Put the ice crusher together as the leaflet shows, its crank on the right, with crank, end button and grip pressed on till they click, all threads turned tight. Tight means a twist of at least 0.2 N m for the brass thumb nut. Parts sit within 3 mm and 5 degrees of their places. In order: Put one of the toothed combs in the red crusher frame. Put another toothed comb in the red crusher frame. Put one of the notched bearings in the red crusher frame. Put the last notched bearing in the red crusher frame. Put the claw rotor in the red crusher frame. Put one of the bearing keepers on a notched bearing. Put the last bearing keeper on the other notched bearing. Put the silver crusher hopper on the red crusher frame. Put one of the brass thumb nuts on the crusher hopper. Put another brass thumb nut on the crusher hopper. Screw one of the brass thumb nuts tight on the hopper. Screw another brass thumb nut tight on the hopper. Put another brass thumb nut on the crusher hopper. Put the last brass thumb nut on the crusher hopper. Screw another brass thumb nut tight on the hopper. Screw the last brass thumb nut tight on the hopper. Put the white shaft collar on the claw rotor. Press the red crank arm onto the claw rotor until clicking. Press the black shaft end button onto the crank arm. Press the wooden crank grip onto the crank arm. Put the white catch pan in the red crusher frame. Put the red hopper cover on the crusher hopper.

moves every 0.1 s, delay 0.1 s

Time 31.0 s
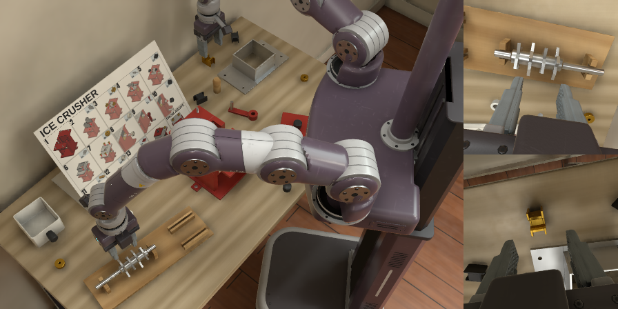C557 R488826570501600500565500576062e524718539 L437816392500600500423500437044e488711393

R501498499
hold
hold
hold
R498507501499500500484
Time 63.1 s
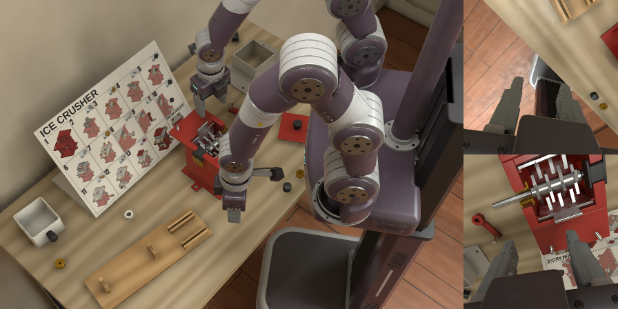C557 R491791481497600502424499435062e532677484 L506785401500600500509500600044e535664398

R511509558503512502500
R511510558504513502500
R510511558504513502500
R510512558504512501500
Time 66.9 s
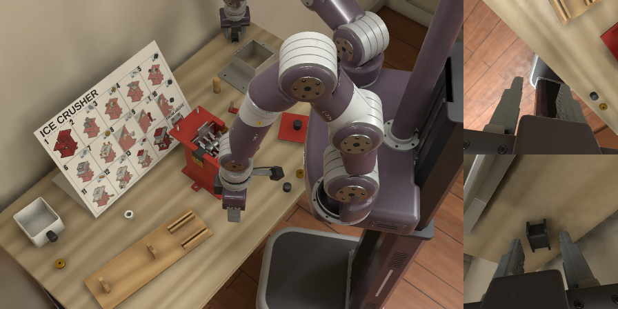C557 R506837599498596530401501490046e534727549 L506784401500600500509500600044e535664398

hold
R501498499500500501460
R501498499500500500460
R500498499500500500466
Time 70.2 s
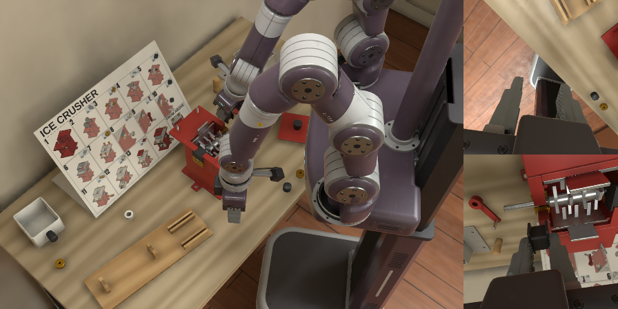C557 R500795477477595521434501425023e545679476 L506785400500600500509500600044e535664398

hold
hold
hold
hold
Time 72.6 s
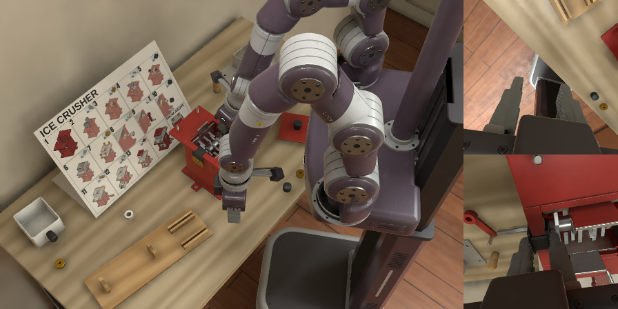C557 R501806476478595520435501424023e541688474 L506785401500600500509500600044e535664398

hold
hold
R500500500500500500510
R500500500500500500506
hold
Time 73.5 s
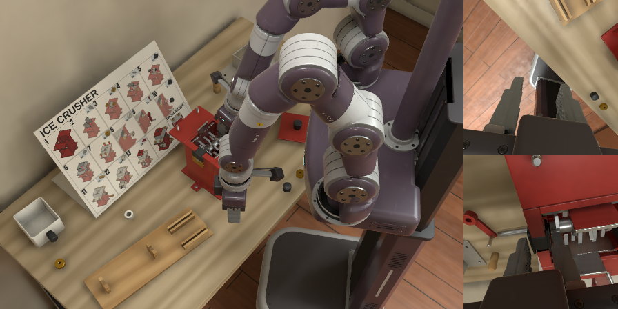C557 R501805476479596520435501424029e541687474 L506785401500600500509500600044e535664398

R516481530495518495500
R521488543494525495500
R523496552494530495500
R523502555494532496500
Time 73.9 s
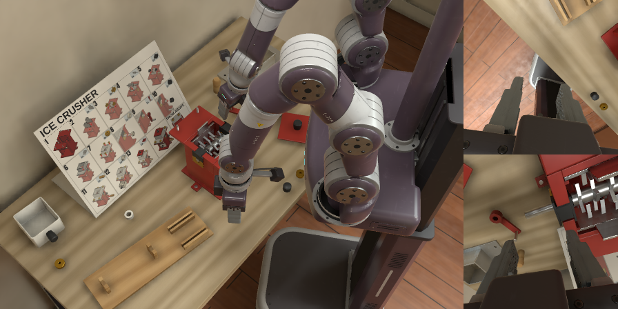C557 R507798488488598517418500442062e542678482 L506785400500600500509500600044e535664398

R523505556495533497500
R523507555495533498500
R523509554496533499500
R522510555497532500500
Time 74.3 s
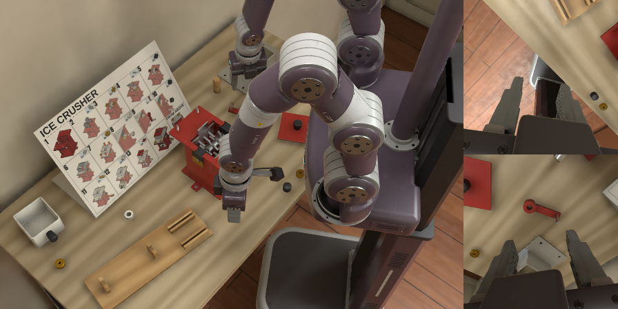C557 R516800511499599510401501487062e539677500 L506785401500600500509500600044e535664398

R521511555497531500500
R520512554497529500500
R520513554498528501500
R519515552498526501500
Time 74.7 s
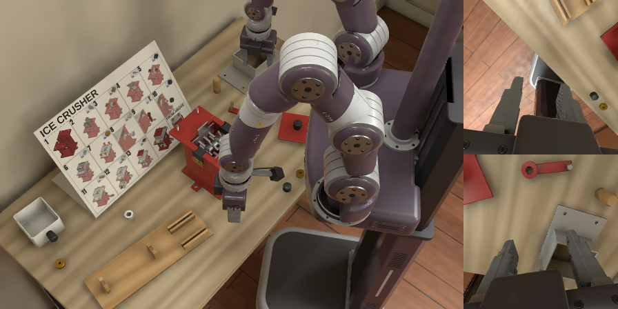C557 R525805535502600503405501532062e540682520 L506785401500600500509500600044e535664398

R519517549499523501500
R517519541500518501500
R513521529500513501500
R508517516500508500500
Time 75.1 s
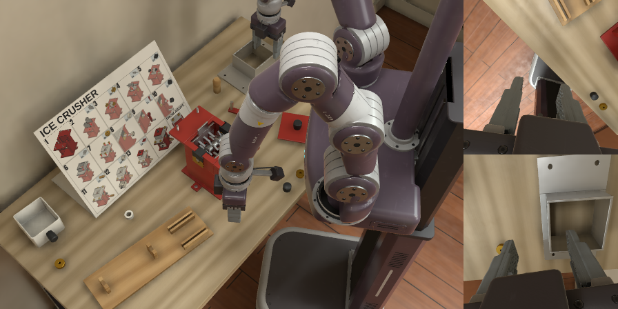C557 R532813556501600499422501562062e546690537 L506784401500600500509500600044e535664398

R504508506
R502501501
hold
hold
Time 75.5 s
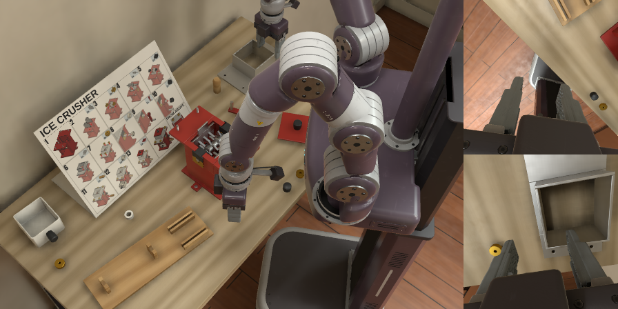C557 R534818560501600498426502568062e547695542 L506784401500600500509500600044e535664398

hold
hold
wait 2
R501498498
hold
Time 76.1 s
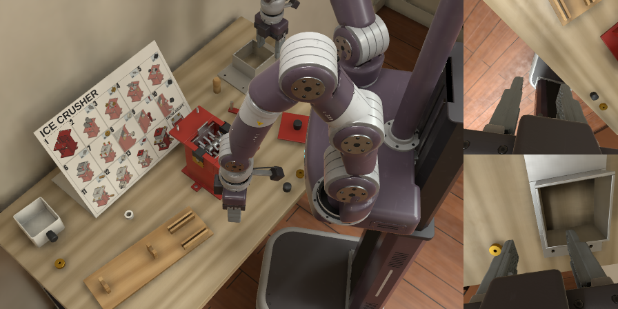C557 R534818560501600499426502567062e547695542 L506784401500600500509500600044e535664398

R500499499
hold
hold
R497508497500501501474
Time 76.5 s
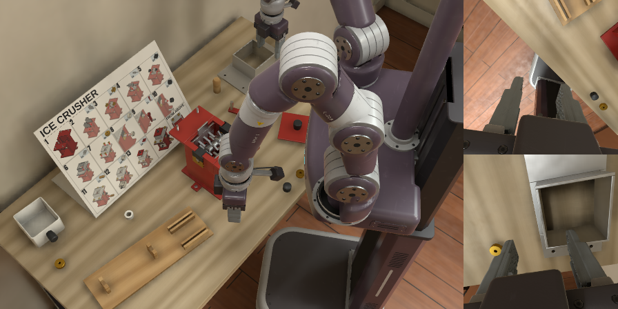C557 R534818560501600499426501567062e547695541 L506784401500600500509500600044e535664398

R493518495
R493525496
R494527497501500500500
R497524498
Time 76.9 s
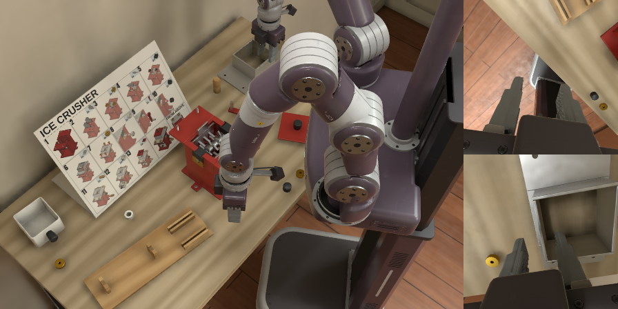C557 R532825559500600498427501568036e544701543 L506784401500600500509500600044e535664398

R500518498
R501509499
hold
hold
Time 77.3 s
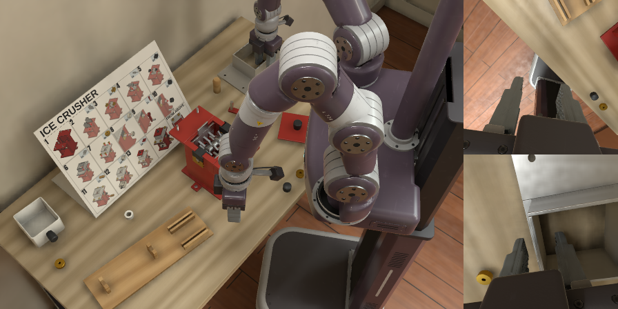C557 R531833559501600499427501568036e541708545 L506784401500600500509500600044e535664398

R501499499500501500464
hold
hold
hold
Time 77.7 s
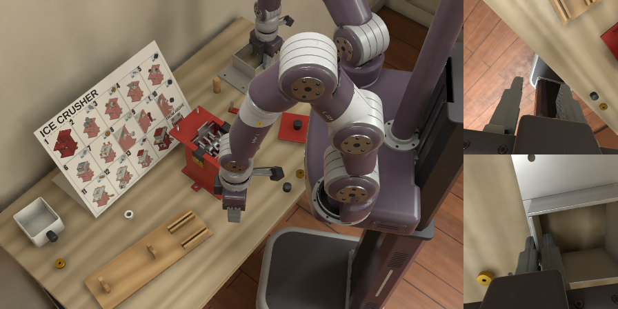C557 R531833559500600499427501569004e541708545 L506785401500600500509500600044e535664398

hold
hold
R502488499
R502475498
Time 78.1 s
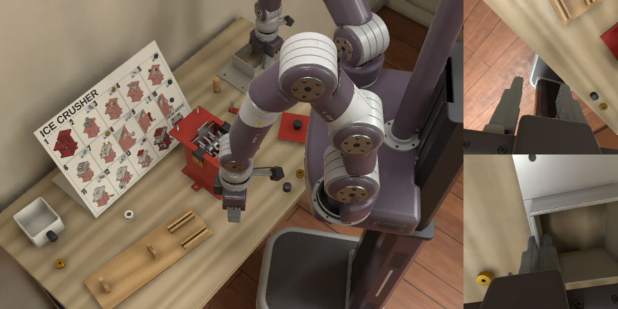C557 R531833558500600499427501569004e541708545 L506785401500600500509500600044e535664398

R502462495500497500500
R502454490500494501500
R498450480500489501500
R493451471500483500500
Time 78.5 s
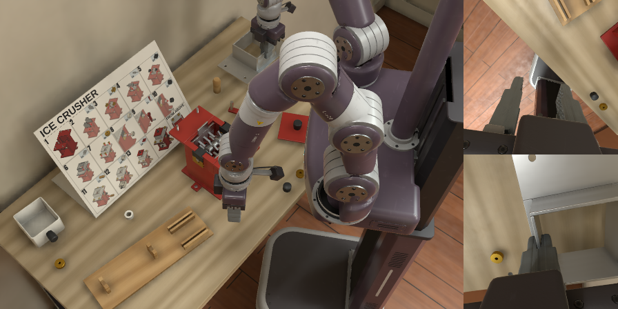C557 R531816556500600499423501564004e545695540 L506784401500600500509500600044e535664398

R488456464500477500500
R485461458500473501500
R483467454499470501500
R482471452499468501500
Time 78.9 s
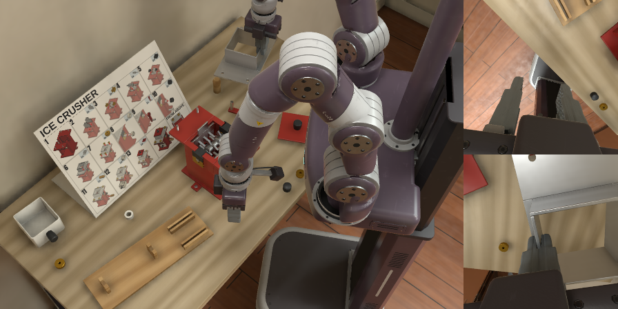C557 R526799540500600500405501533004e546679523 L506785401500600500509500600044e535664398

R480474450499467501500
R479477449499466501500
R479480449499465501500
R478483448499465501500
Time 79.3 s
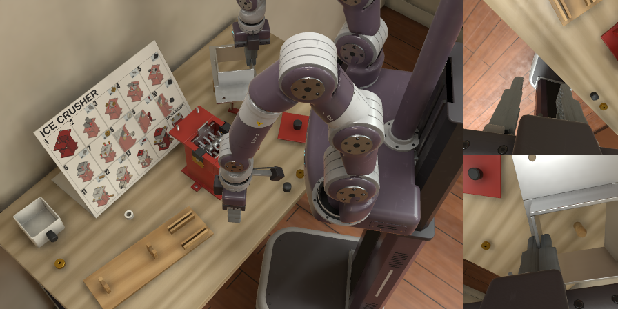C557 R517789518501600500402501482004e546671507 L506785401500600500509500600044e535664398

R477484448499466502500
R477486448498467502500
R477488447498468501500
R476490447498469501500
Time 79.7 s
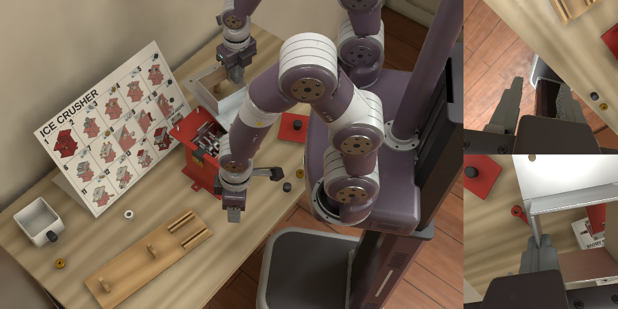C557 R507783496501600500423501436004e546668494 L506785401500600500509500600044e535664398

R476491446498470501500
R476493446498470502500
R476496446498471502500
R477499447498472501500
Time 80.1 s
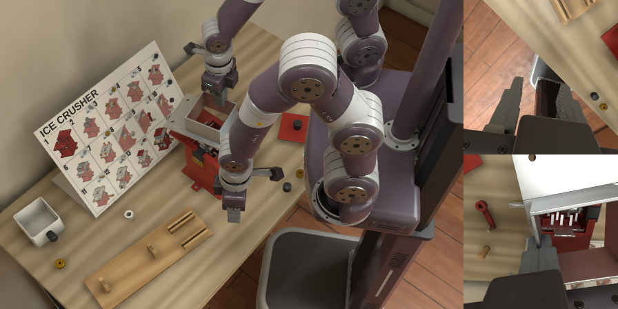C557 R496780473501600500459500409004e541670483 L506785401500600500509500600044e535664398

R478501449498474501500
R480503452498475501500
R484503460498479502500
R488502470498484502500
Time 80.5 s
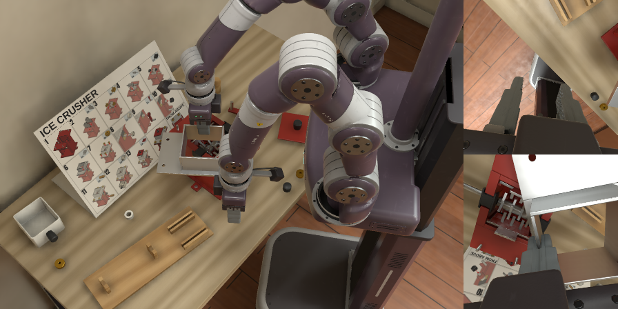C557 R487782452501600500497500400004e534676472 L506785400500600500509500600044e535664398

R494501483498491501500
hold
hold
hold
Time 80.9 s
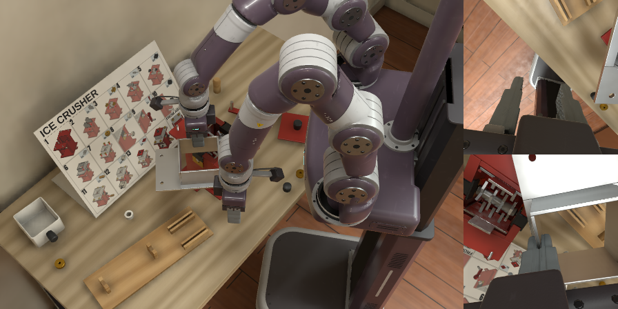C557 R484783446501600499508499400004e532679467 L506785400500600500509500600044e535664398

hold
hold
R501498501
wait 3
B500501497
B500505490
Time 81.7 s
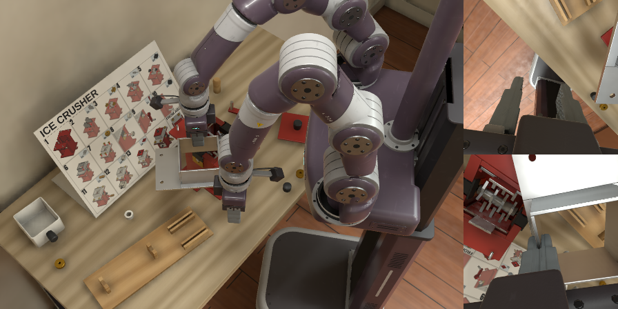C557 R484783446500600498508498400004e532679468 L506785400500600500509500600044e535664398

B500510479
B500516467
B500521456
B500525447
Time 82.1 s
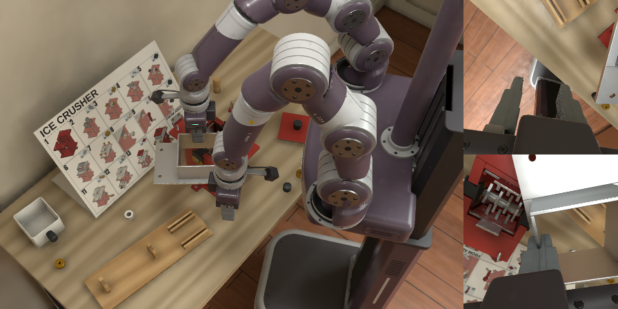C557 R484783450500600498500498400004e533679467 L502784402500600500517500599044e532664397

R501498499 B500529440
B501532433
B501535427
B501536424
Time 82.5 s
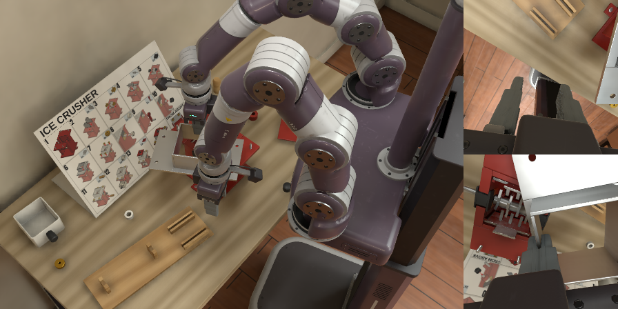C557 R485783455500600498484498401004e536679464 L495785405500600500532500595044e522664396

B501537422
B501537422
B501536424
B501534428
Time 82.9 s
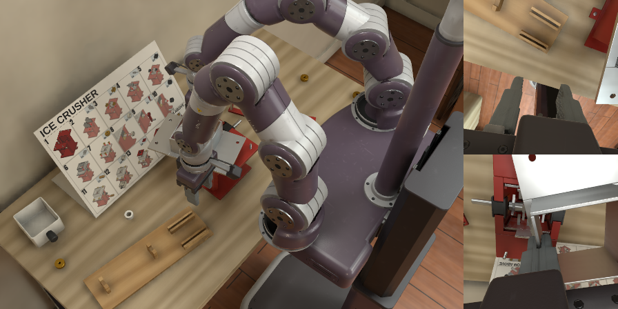C557 R487783464500600498459498409004e539679460 L485785413500600500556500583044e510664397

B501532433
B501529439
B500525448
B500520457
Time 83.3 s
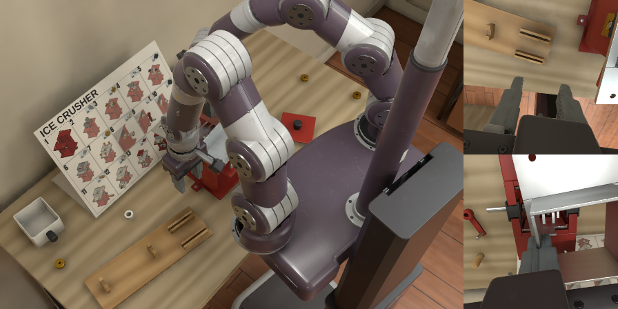C557 R491783470499600499442499419004e541679456 L478785421500600500571500570044e500664400

B500515468
B500510479
B500505490
hold
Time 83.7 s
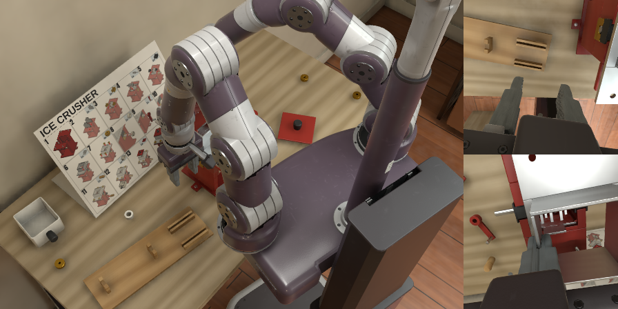C557 R493783472499600499435498424004e542679454 L476785425500600500577500564044e495664402

hold
R509504501500500500500
R516510502500500499500
R518511503500500498500
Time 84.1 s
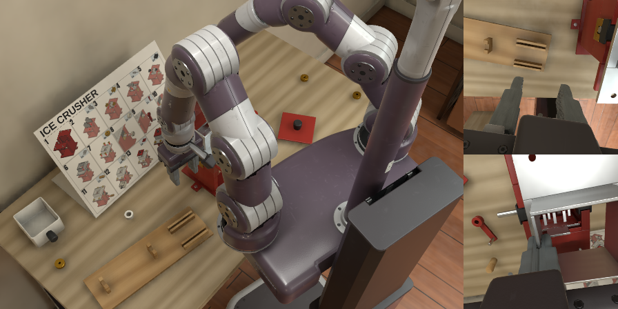C557 R495784473500600499435499424004e542679454 L476785425500600500577500564044e495664402

R515510503501499498500
R510508502
R504507500
R502507499
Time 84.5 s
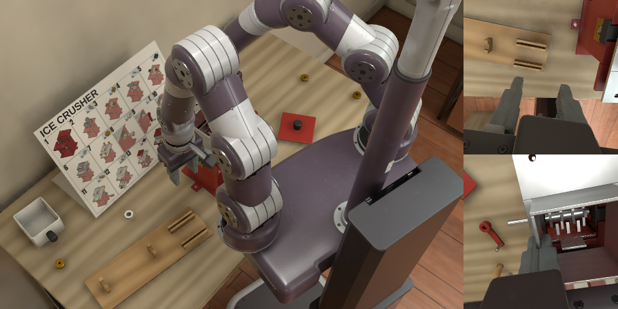C557 R500789474502600500435501424004e542680455 L476785425500600500577500564044e494664402

R501507499
hold
hold
hold
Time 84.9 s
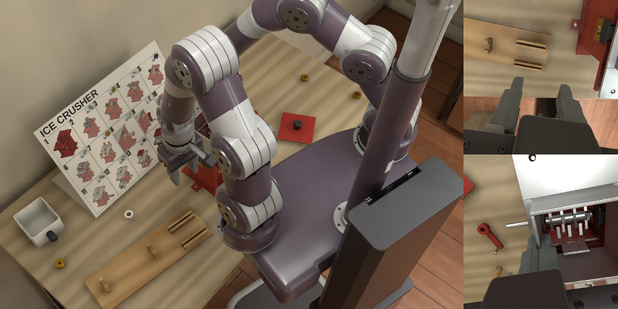C557 R500792474502600500435502424004e540682456 L476785425500600500577500564044e495664402

hold
R501507499
R501514499
R502510499
hold
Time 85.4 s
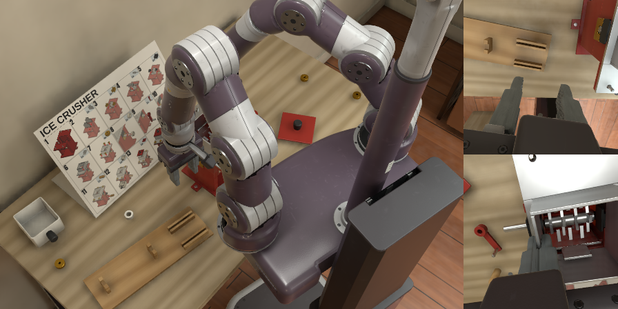C557 R500796474501600500435500424004e539684457 L476785425500600500577500564044e495664402

hold
hold
R502502499500500499510 L510500505500506500518
R502500499 L520501512500513500500
R501490500 L530502517500520500500e515502509
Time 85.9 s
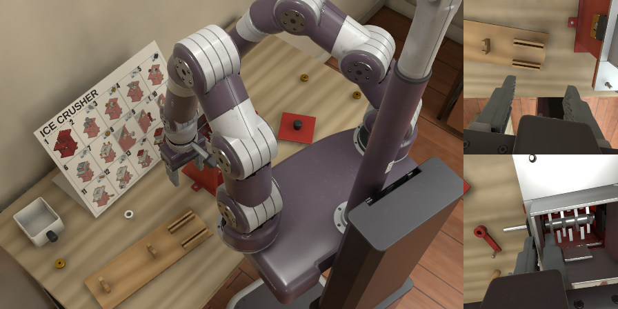C557 R500796474501600500435500424012e539684457 L477785426500600500579500561061e495664403

R503476502501502500540 L539502520500525500500e519502511
R512470510500512500540 L547502521500528499500e522502513
R521470520500522500519 L551502522500531499500e523503515
R529484532500528500500 L553503523500531499500e525504516
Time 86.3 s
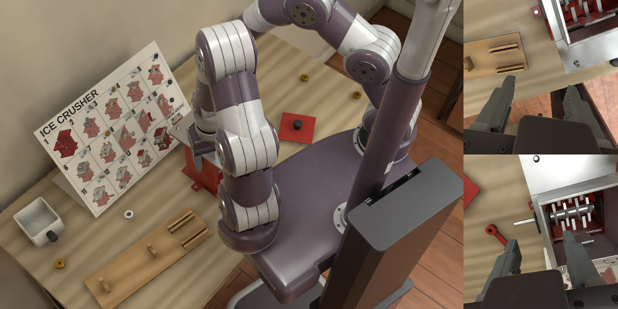C557 R503786477501600500426501432054e544680456 L495786435499600500597501525062e503665408

R536500541500531499500 L553504524501530499500e526505517
R538511544500531499500 L552507525501528498500e526508519
R537516544501530499500 L551509525500526498500e526512520
R537518543501529499500 L549513524500524498500
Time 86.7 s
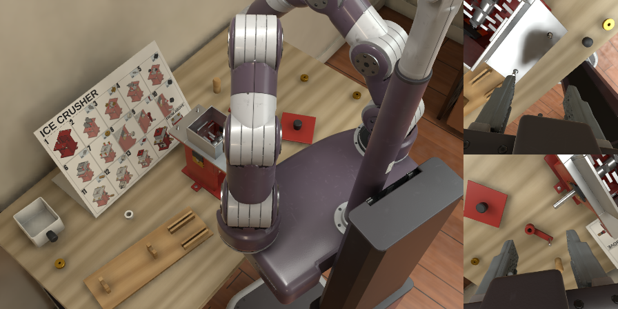C557 R518787495501600498404500471062e552677464 L518789446499600500598501482062e515668416

R537518542501528500500 L547518523500522498500
R537519542501528500500 L544526522500519499500
R538521542501527499500 L541533519500516499500
R537522542501526499500 L535540514501514498500
